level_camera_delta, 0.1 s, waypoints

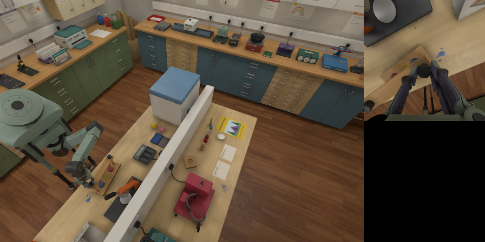R -604 1212 456, 0 100 0, -80 0 -59, 29. Base. Camera 1384, 1 77 64, 100 -1 0

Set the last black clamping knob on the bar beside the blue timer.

R500505499500502500493 B500500500
